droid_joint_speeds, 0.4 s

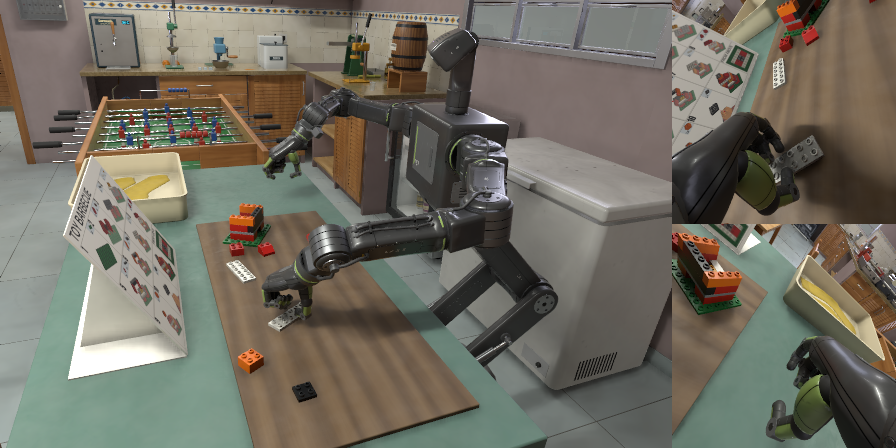R joints 95 52 -90 119 61 -75 65, 487 -173 88, 1 -1 -100, 99 10 0, 27, tips 16 18 106, 17 76 108, 6 43 74, -10 40 66, -21 39 60. L joints 85 68 -91 68 122 -62 -59, 527 439 20, 0 -1 -100, -66 76 -1, 11, tips 18 -28 107, 18 -65 108, 6 -43 74, -10 -40 66, -21 -40 59. Torso joints 347. Base. Camera 606 1221 581, -19 -89 -42, -98 19 4

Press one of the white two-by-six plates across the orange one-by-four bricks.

[0.00, 0.00, 0.00, 0.00, 0.00, 0.00, 0.00, 0.72, 0.000, 0.000, 0.000, 0.000, 0.000, 0.000, 0.000, 0.000, 0.000, 0.000, 0.000, 0.000, 0.000, 0.000, 0.000, -0.05, 0.00, 0.00, -0.01, 0.01, 0.04, -0.03, 0.88, 0.000, 0.000, 0.000, 0.000, 0.000, 0.000, 0.000, 0.000, 0.000, 0.000, 0.000, 0.000, 0.000, 0.000, 0.000, 0.000, 0.000, 0.000, 0.000]
